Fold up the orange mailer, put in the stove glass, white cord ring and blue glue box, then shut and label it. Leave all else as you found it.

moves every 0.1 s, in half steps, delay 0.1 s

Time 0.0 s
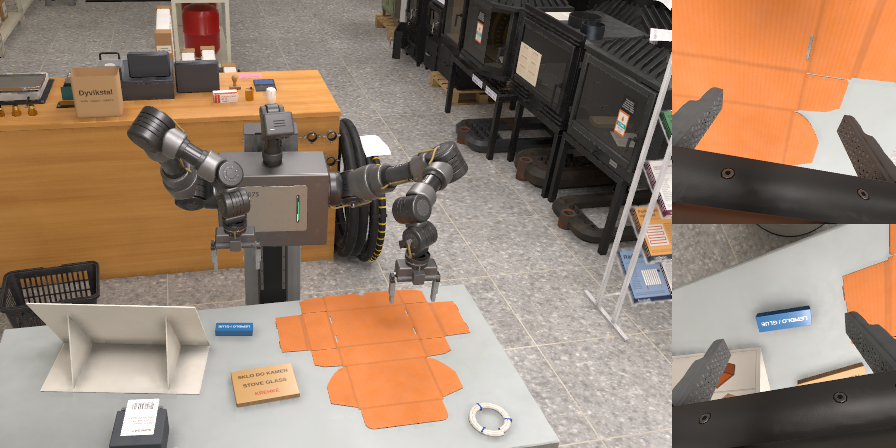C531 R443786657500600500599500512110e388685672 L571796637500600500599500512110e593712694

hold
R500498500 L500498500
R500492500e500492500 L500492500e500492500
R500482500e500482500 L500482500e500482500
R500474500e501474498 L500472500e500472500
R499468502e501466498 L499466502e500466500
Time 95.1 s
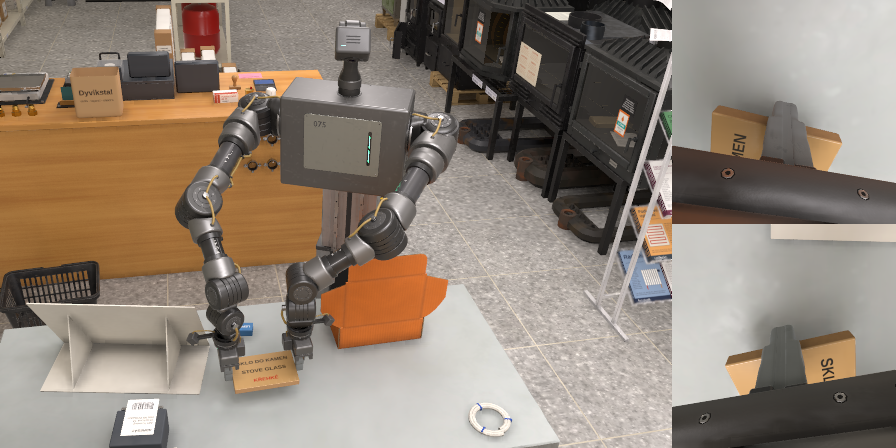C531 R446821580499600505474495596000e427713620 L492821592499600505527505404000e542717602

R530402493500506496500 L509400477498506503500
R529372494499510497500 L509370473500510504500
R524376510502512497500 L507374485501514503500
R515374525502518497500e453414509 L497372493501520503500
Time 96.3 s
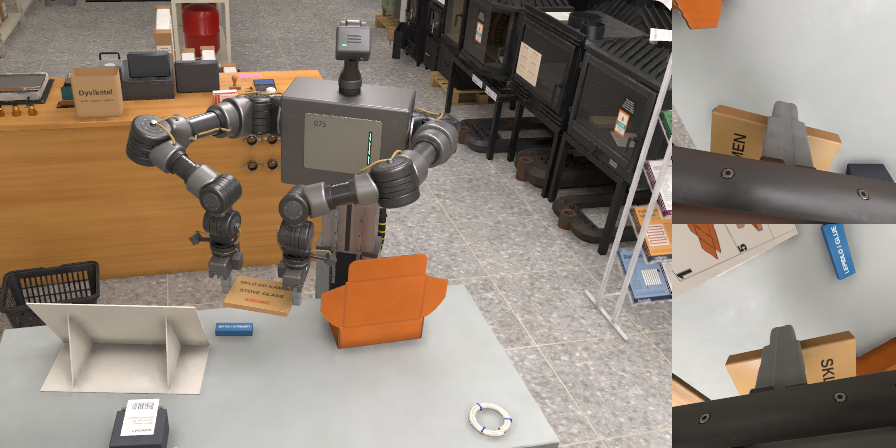C531 R442768613501600504525496597000e392674637 L488768600502600505476506403000e543676596

R506490520
L491496504501502505500
hold
hold
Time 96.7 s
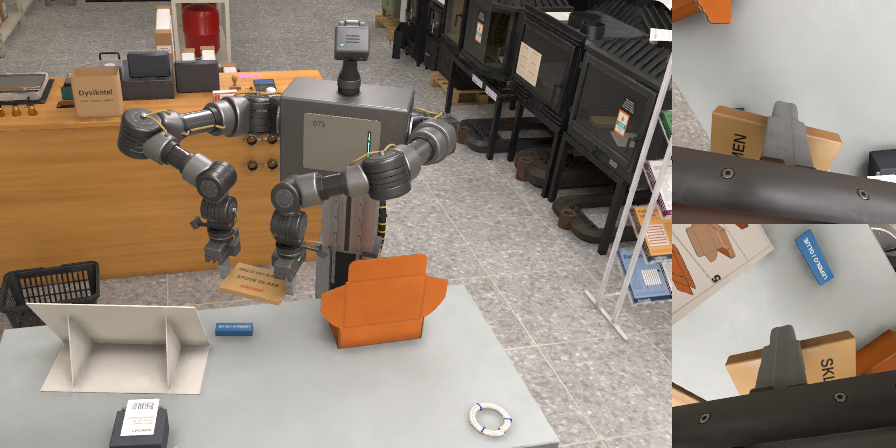C531 R441767618502600504531495595000e390673639 L486767603502600505470506405000e542675596

R510498499499500497500
hold
L489498507 B494500501
B482500503
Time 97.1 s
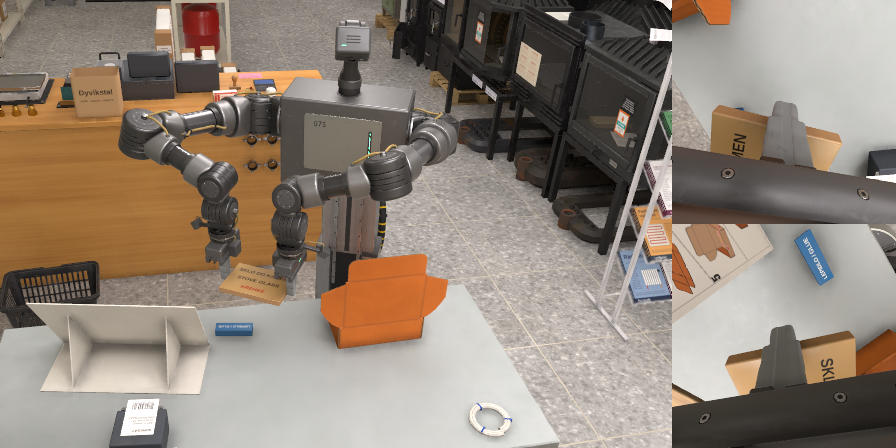C531 R441767618502600505531495595000e391673639 L486767603502600505470506405000e542675597

B466500506
B453500508
B444500510
R514490515 B440499511
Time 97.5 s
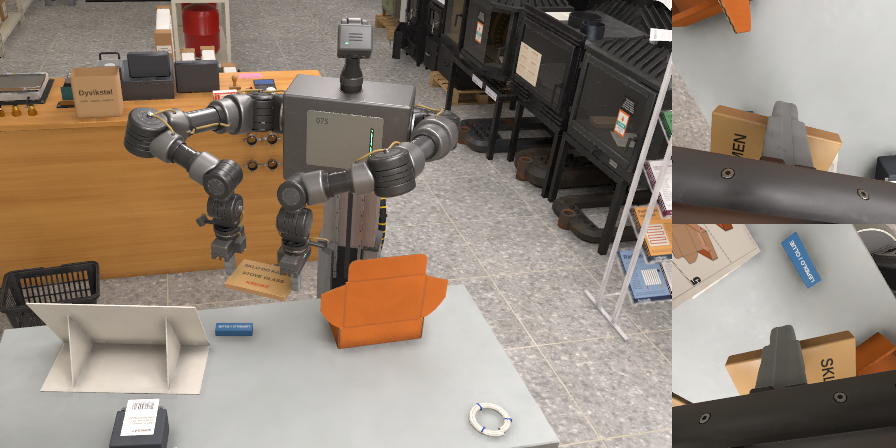C531 R446767630501600506529494596000e395673653 L491768615502600506472506404000e548675615

B439499511
B444500510
B454500507
B469500506
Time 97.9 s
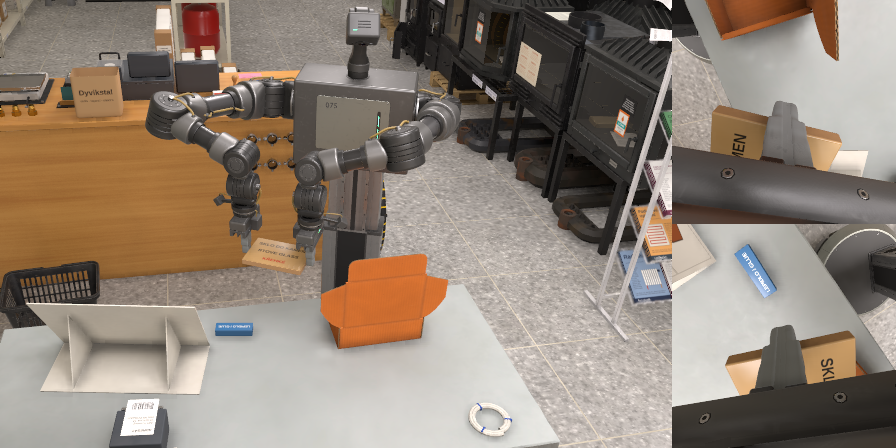C531 R453766654501600504526496596000e401673672 L499766641502600505474505404000e554675638

B483500504
hold
hold
hold
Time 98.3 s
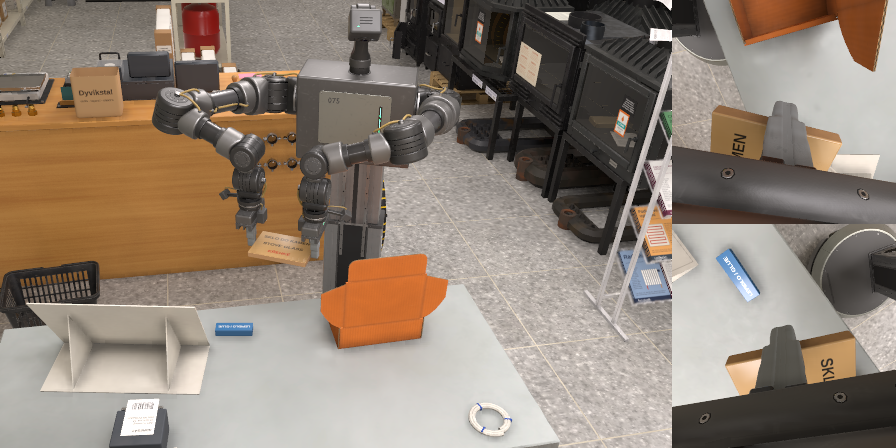C531 R454766659501600505525495597000e402673676 L500767646502600505475505403000e556675642

hold
hold
R549514504498492496500 L529512525500492504500
R586534505499482495500 L570532540500484504500
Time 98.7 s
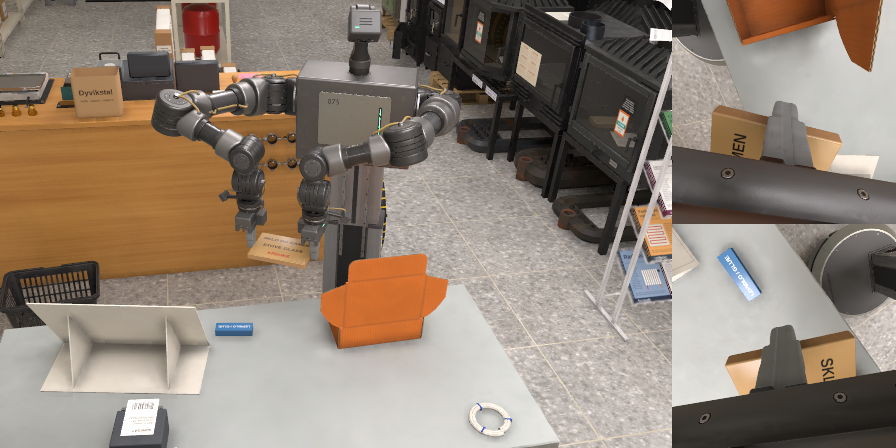C531 R455767658501600505525495597000e404674674 L500767646502600505476505403000e558676641

R610546503500478496500 L594546542501478505500
R615544499499478497500 L597546540501478505500
R615544504499478497500 L595546543502478504500
R610544508498478496500e601538449 L589544546501480503500e578538486
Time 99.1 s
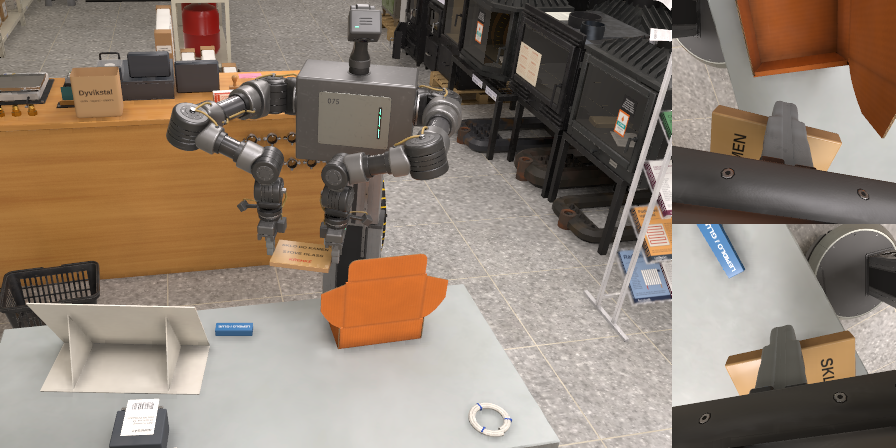C531 R473776659500600506511494599000e421682662 L521776653500600505490505401000e576684636

R608544511499478495500e605538458 L586542547501480503500e575536492
R609544509499478495500e601542468 L584542546501478503500e578540495
R611546509499478495500e603544473 L588544544502478504500e579542501
R615544506499478495500 L588544539501478505500
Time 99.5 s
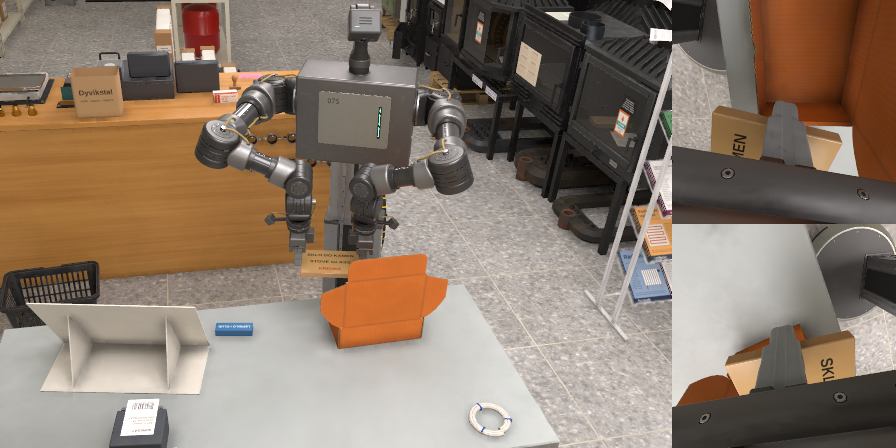C531 R492786661500600506496494600000e442690655 L540786662500600505505505400000e591692635

R617544507499478495500 L587544541500478504500
R613544510500478496500 L584544543501478503500
R600538512500482496500 L571538538501480503500
R584530511499484495500 L555530529501484503500
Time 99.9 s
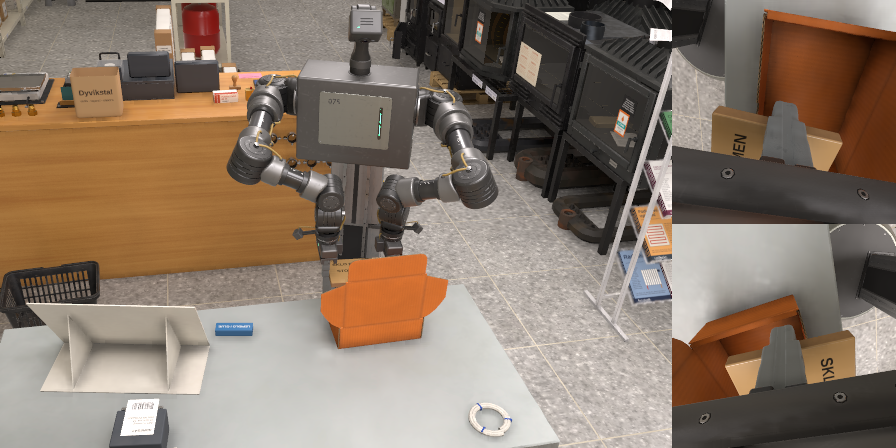C531 R513795661499600506481494598000e462699653 L560795670499600505519505402000e608702637

R554516507 L528514515498490503500
hold
R512498503
L485496498
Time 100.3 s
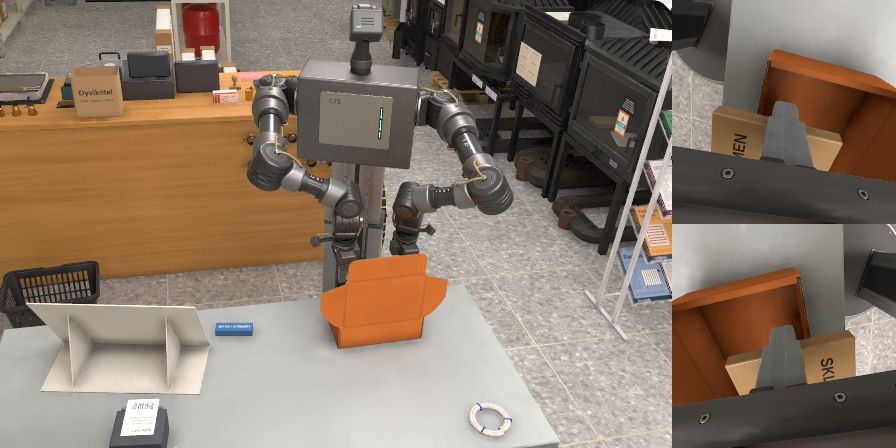C531 R520799662499600505476495597000e468701654 L567799673499600505524505403000e613704639

hold
hold
R522520471496500495500 L498520464495500504500
R529542440491500495500e520520505 L504542432490502501500
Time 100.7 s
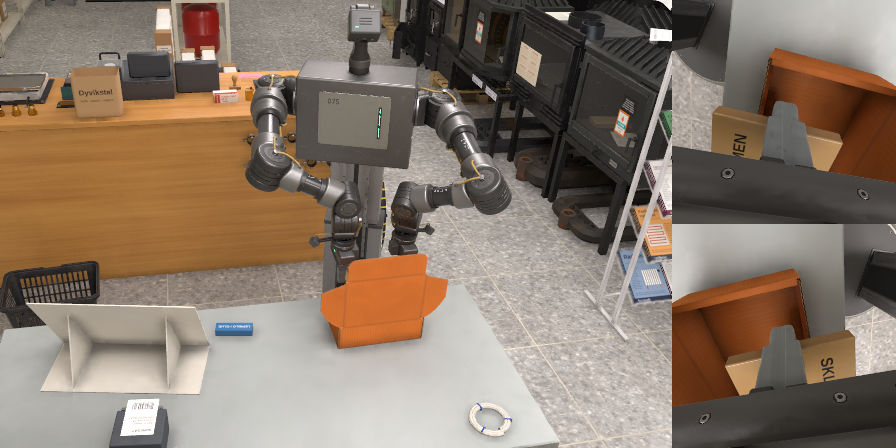C531 R520799662499600505476495597000e468702654 L566799673499600505524505403000e614705639

R530560431490502494500e525532508 L505560421490502501500
R528568442492502493500e526542511 L504568432492500502500
R524580463e525560517 L499580455493500503500
R519588484e518578525 L495586478
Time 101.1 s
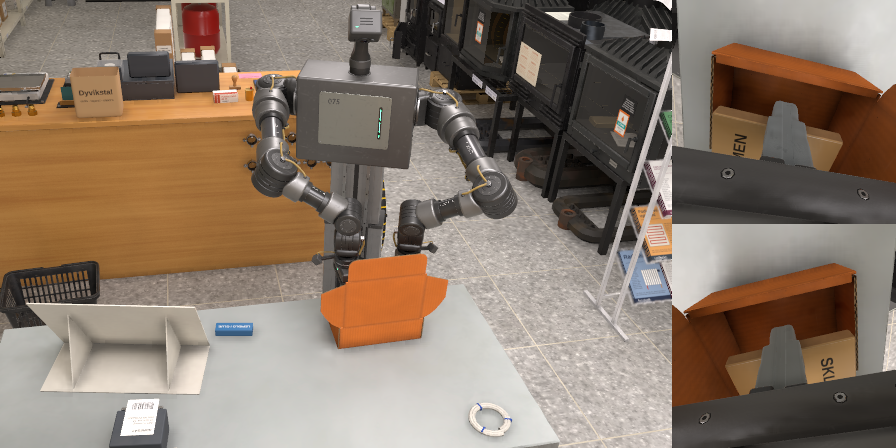C531 R523812648500600499477501597000e473710656 L569812659501600500523500403000e618712642

R514582499e514576527 L491580492
R511570504 L489568496
R512546503 L489546496
R512532503e505532515 L489532498
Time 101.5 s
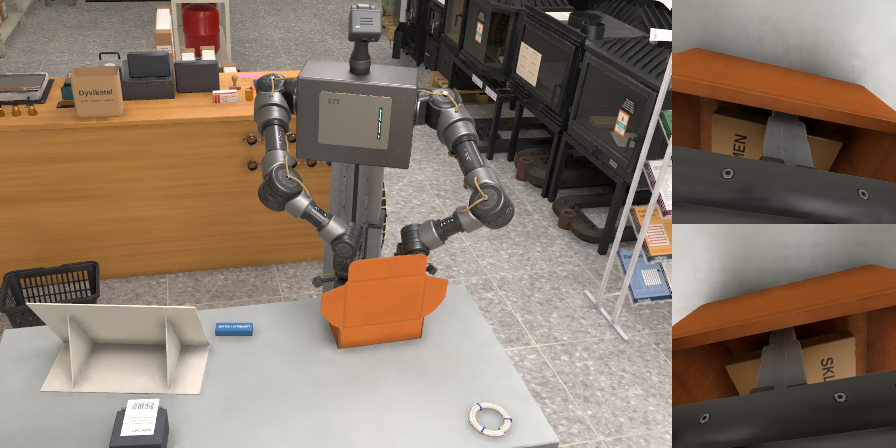C531 R524828647501600499477501597000e476722661 L570828658501600499523499403000e618722646

R512518503e500526512 L489518498
R511514504e498522511 L489512498
R511506504 L488506497
R511502504
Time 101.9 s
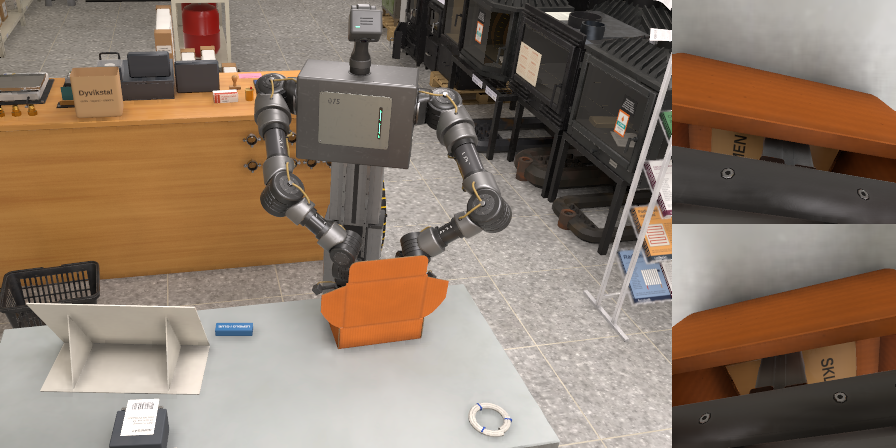C531 R524832647501600498477502597000e476726663 L570832658501600499523499403000e617725647

R506498501 L494496499
R502498501 L500496500
R496498500 L506496501
R489490498 L510488503e514490499
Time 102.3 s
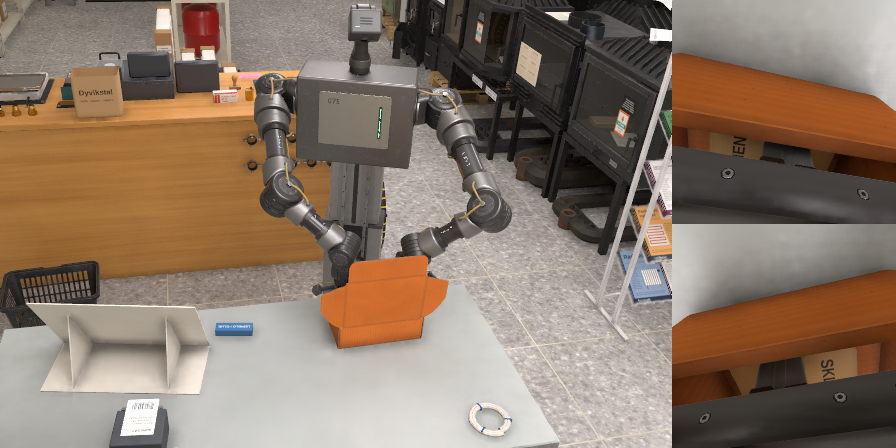C531 R524832647502600498477502597000e475726662 L570832658500600498523498403000e618724647

R489442503 L508442507e515458486
R492392509 L500392512e511428474
R489368526 L497368528e503418472
R480372541e458414470 L495372546e491422472
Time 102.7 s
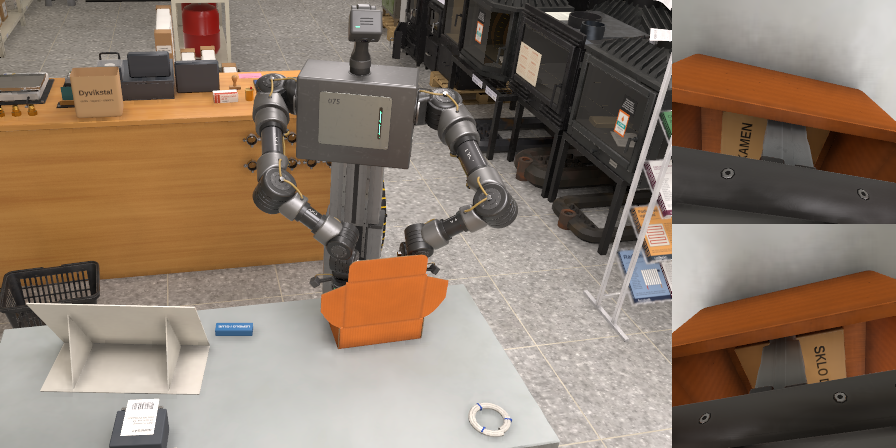C531 R522818648502600498477502597000e467716657 L571818659499600498523498403000e621713643

R473398552e461428479 L498398557e479440476
R475424550e469446486 L499424556e469456481
R482460534 L501458538
R492484514
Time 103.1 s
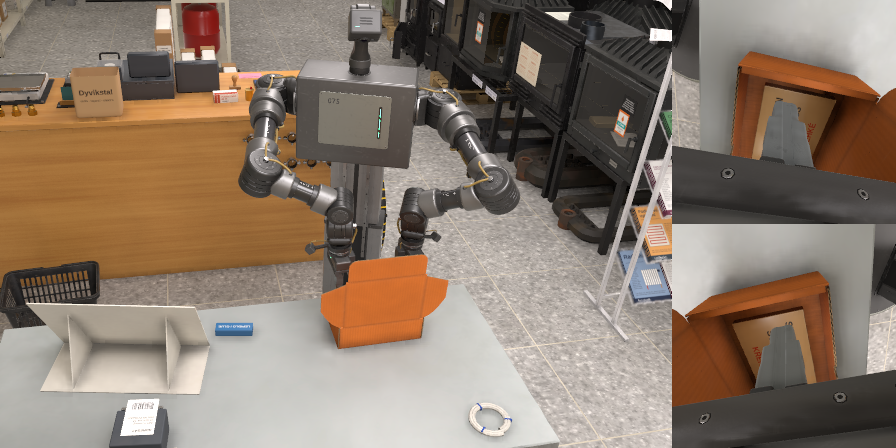C531 R517799658503600498477503597000e460704654 L571799670499600498523498403000e616703639

hold
hold
L502500501
hold
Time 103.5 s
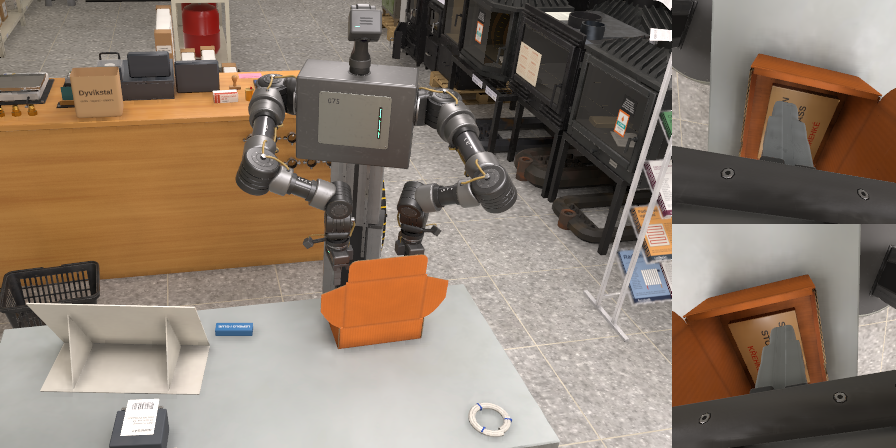C531 R517798658502600499477502597000e460704654 L571798671499600498523498403000e616703639

hold
R500500504 L500498504
hold
hold
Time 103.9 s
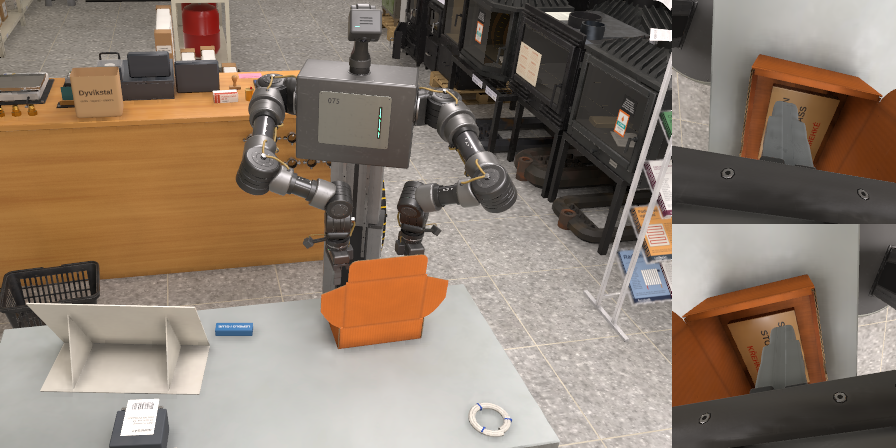C531 R517798659502600499477502597000e460704654 L571798671500600498523498403000e616703639

R463504511493464500510 L555502503498506499510
R426510518488426500517 L611502506499512497507
R407514523486408501500 L641504510499516497500
R410514525484408500517 L641504506498518496500
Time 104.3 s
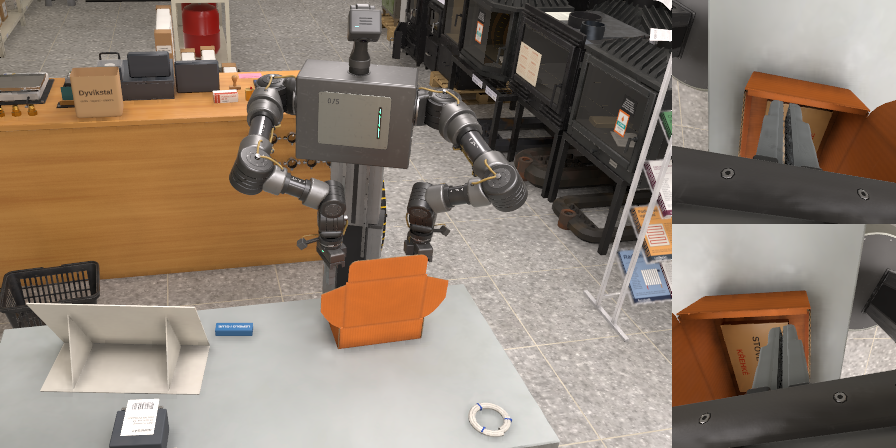C531 R507800661504600494447507585016e449704655 L585798672501600498518498402010e637703648

R410514525485408498500 L630504482498522496500e648474603
R406514525487406499509 L615504453497526493510e617464592
R407514523487408499500e383498544 L593504419495532492500
R408514524487408499508 L580506394496538491514
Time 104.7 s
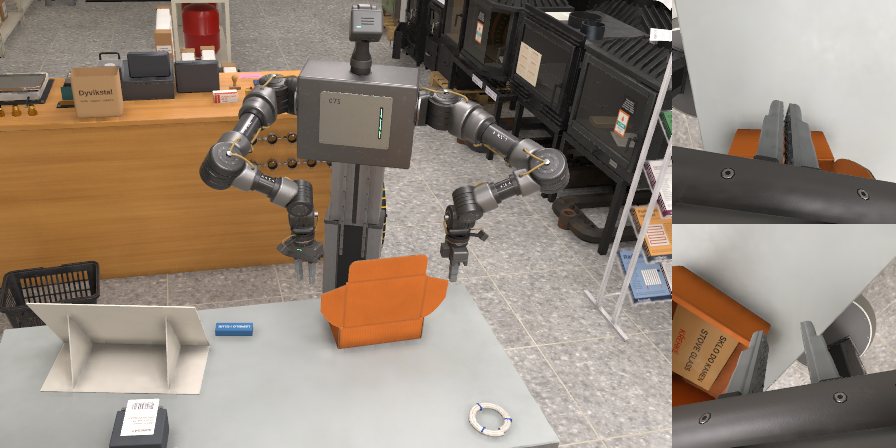C531 R489802666510599488407513534035e426704662 L610799666503600496501496400014e662697666

R408514524484408500500 L566510379495548490500
R410514525484408500509 L553514373495554490510
R409514527486406501500 L539522369494560487500
R409514527487404499509e387504607 L524526363493566484509e454504452
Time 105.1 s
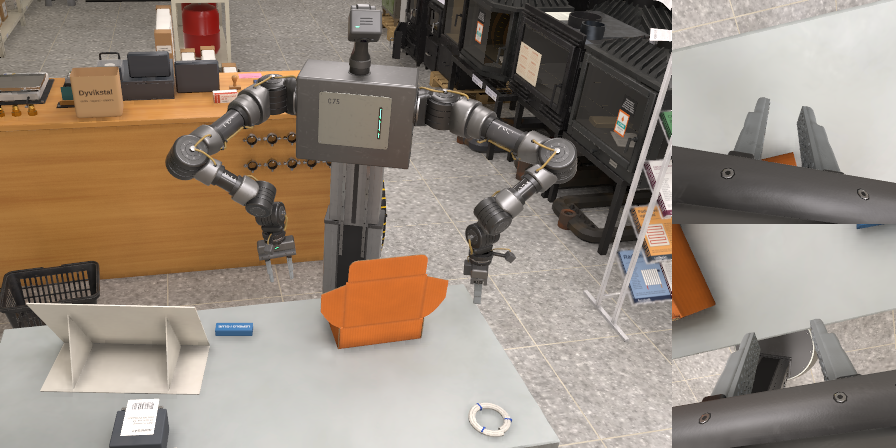C531 R471805672518597487406514470052e401704678 L623802641507599491468494405031e662695666

R409514527485404498500e399506614 L505528360491570483500e440506441
R409514527485406498508e413506613 L490526361490568485508e431510440
R408514529484406500500e433494595 L471524361492566486500e426526444
R410514530484408500506e451486578 L460524369492564486506e422532448
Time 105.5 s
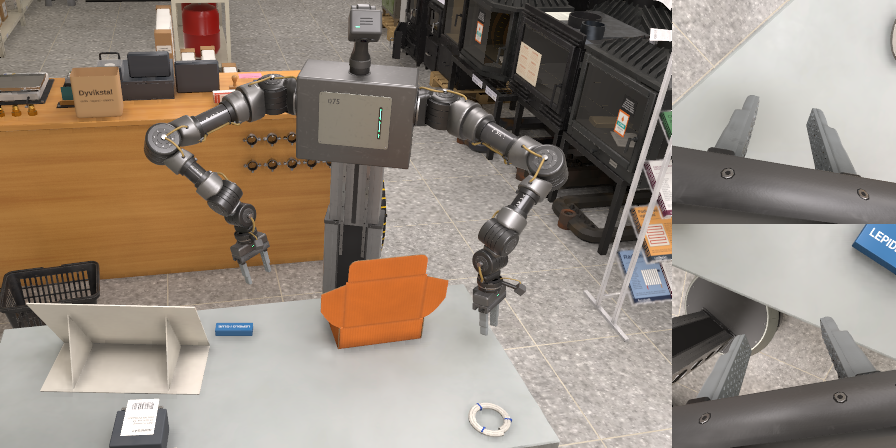C531 R452808677526596492444508417069e383705700 L624807613511598481428495431049e649698654

R422512525487418499500e461492568 L457522385493558489500
R437508520491434499500 L463518406493548489500
R460506513495460501500 L476512443495528492500
R485502505497484501500 L486504477
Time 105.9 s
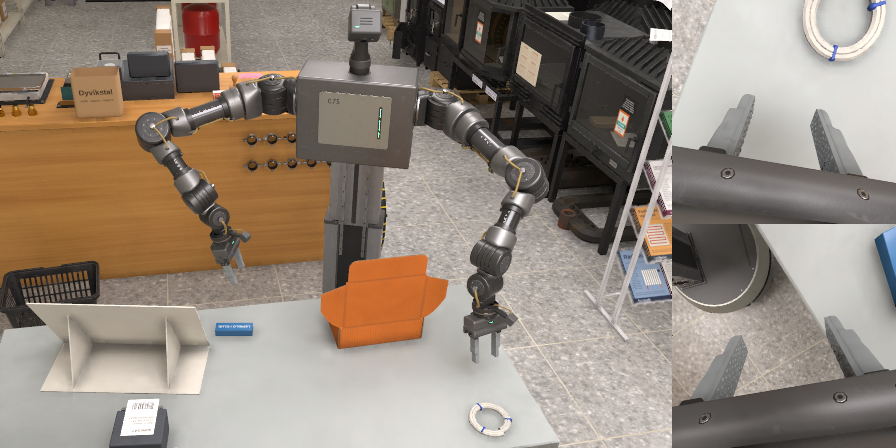C531 R437810682529596499494500400075e378703710 L617811592511596473408500462055e636703647

R500500500
L499500502
hold
R500500500 L499500502500502500500
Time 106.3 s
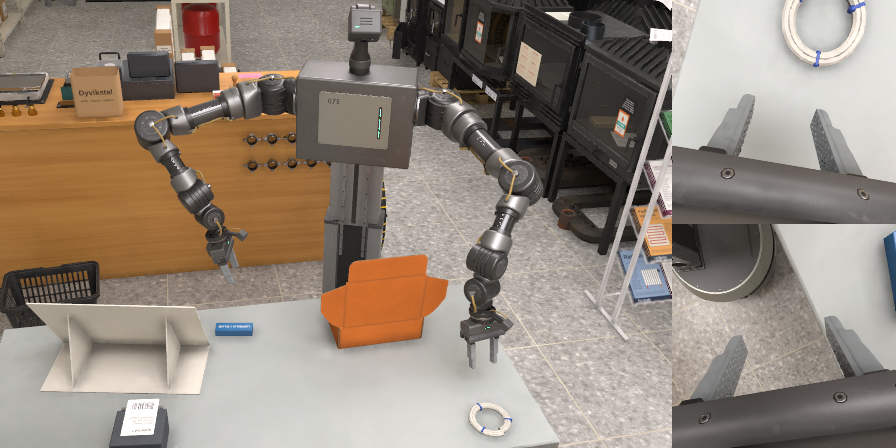C531 R437810682529596499497500400075e378703710 L616812590511596473407500463055e635703646

hold
R498502499
hold
L500500500
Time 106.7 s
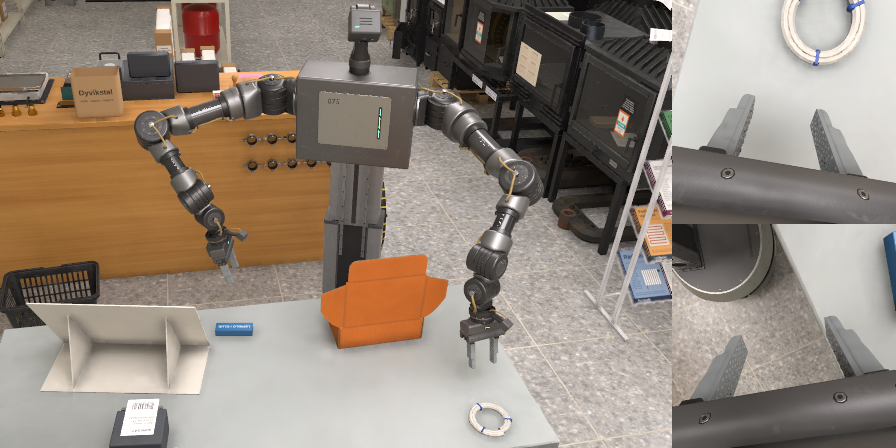C531 R436811682529596499497500400075e378703710 L616812590510596473407500464055e635703646

hold
hold
hold
B508500503
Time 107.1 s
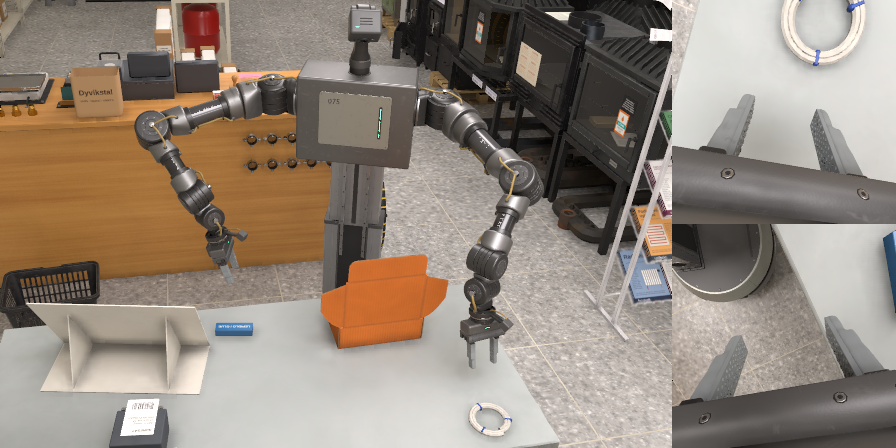C531 R436811682529596499497500400075e378703710 L616812590510596473407500464055e635703646

B523500509
B540501516
B551501519
B555501520
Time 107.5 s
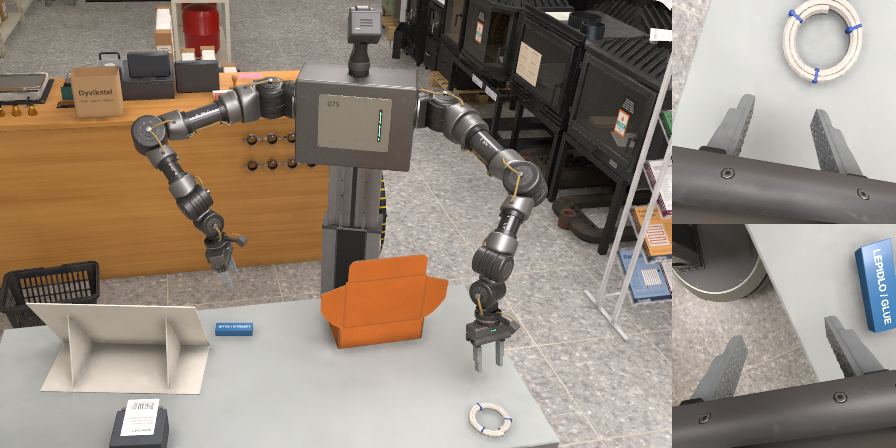C531 R438810665529596500501499400075e378703689 L621811581512595473408500460055e638703637

B551501518
B543501517
B527500510
hold
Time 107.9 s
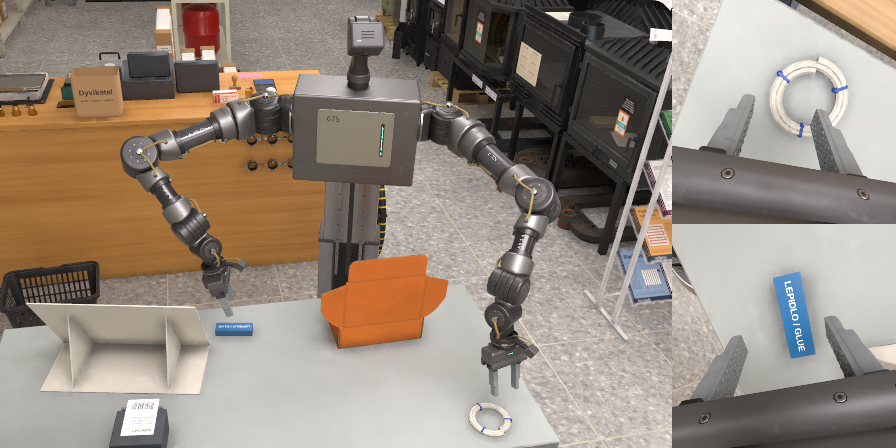C531 R440811641529596502505500400075e380703665 L627812566513596474410500456055e641703624

hold
hold
hold
hold
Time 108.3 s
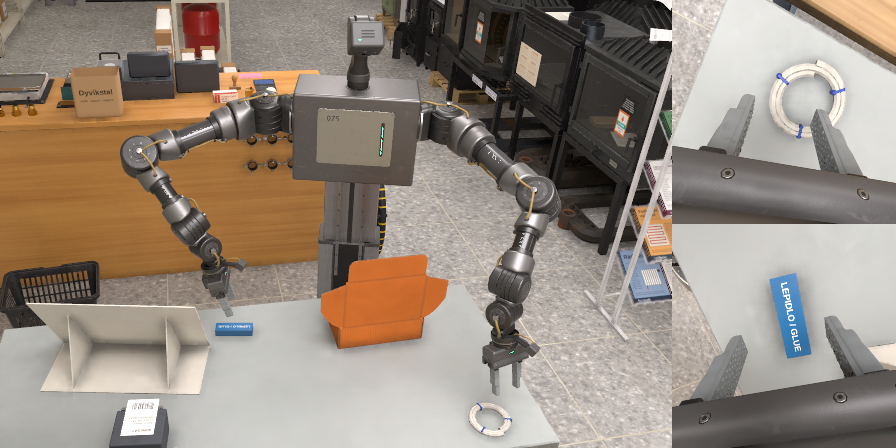C531 R440811643529596501505500400075e379703665 L627811567513596473410500456055e641703624

hold
hold
hold
hold
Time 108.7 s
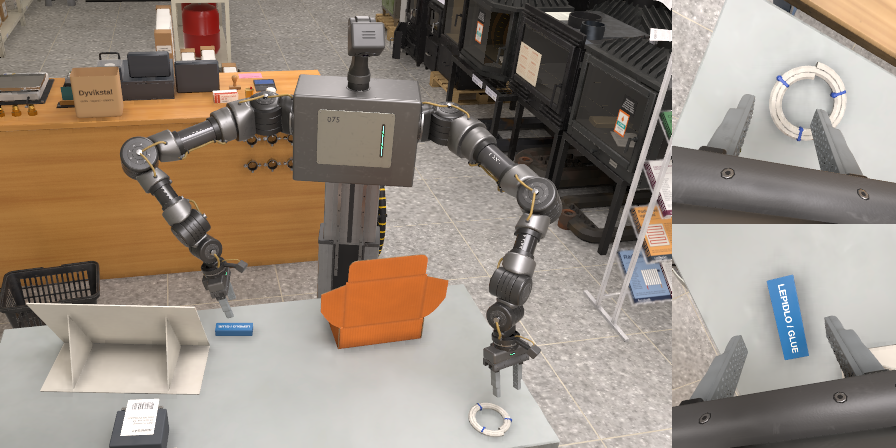C531 R440811642529596501505500400075e380703665 L627812567513596474410500456055e641703624

hold
L504528498
L507556497
L507572500e481564508
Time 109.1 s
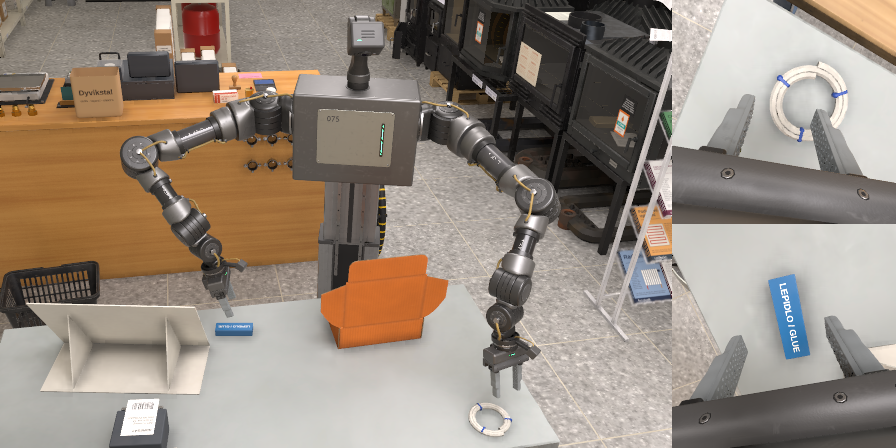C531 R440811642529596501505500400075e380703665 L628817567513596474410500456055e640707624

L505568499
L504558500
L500546500
L500536500
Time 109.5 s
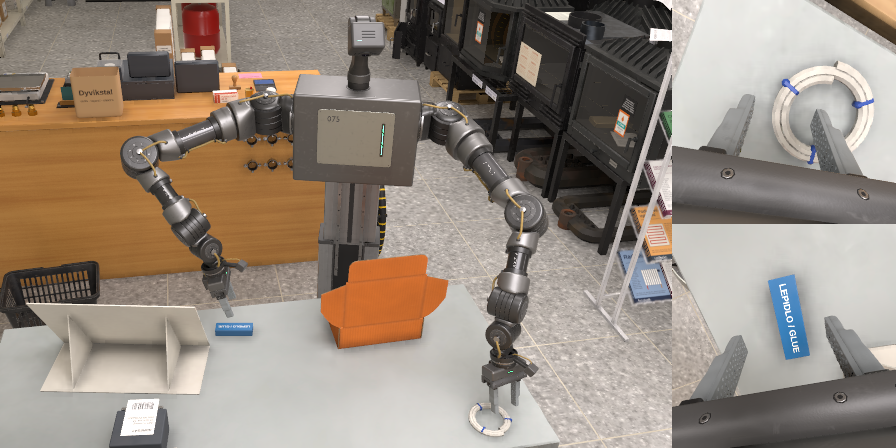C531 R440811642529596501505500400075e380703665 L629829566513596474410500456055e635718625

L497530501
L500516500
hold
L500500500
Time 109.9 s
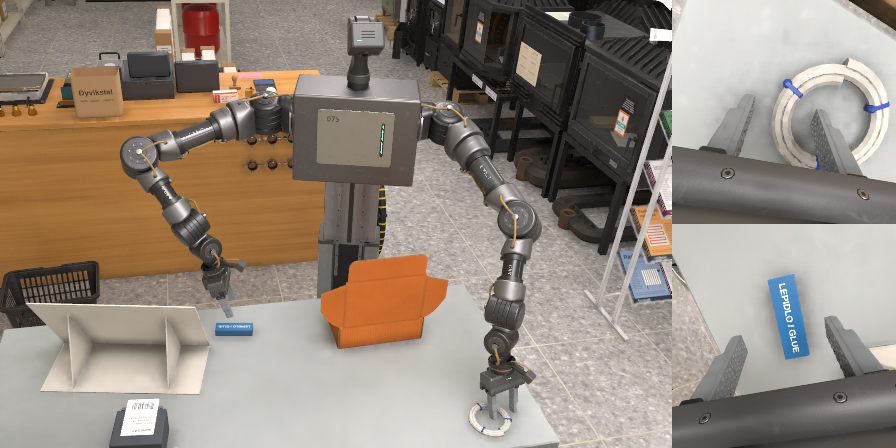C531 R440811642529596501505500400075e380703665 L629833566513596474410500456055e633721625

L500500500500500500460
L500500500500500500460
L500500500500500500460
L500500500500500500464
hold
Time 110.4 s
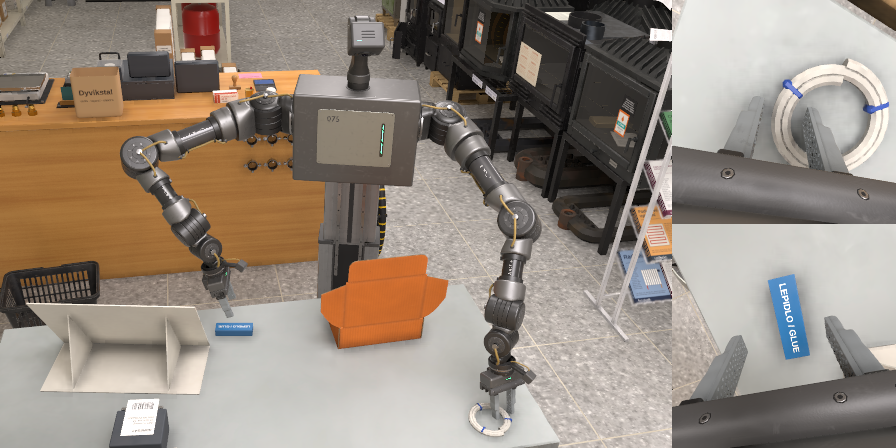C531 R440811642529596501505500400075e380703665 L629833566513596474410500456024e633721625

hold
hold
hold
L500480500
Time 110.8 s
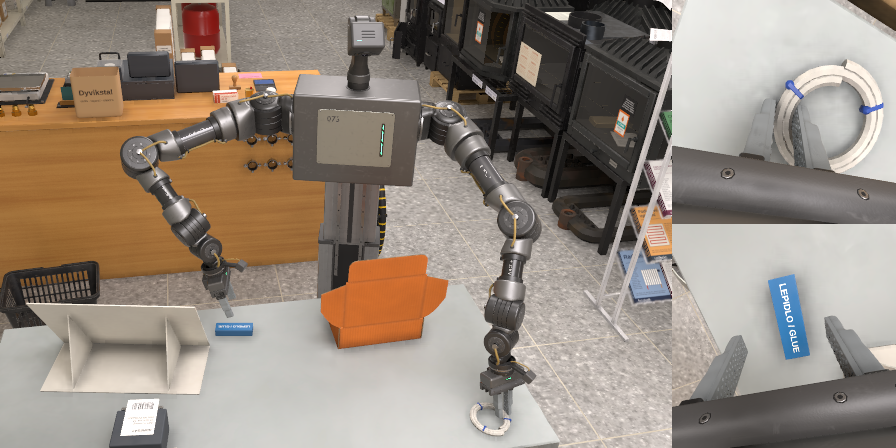C531 R440811642529596501505500400075e380703665 L629833566513596474410500456017e633721625

L500446500
L500416500
L501408503
L502428501
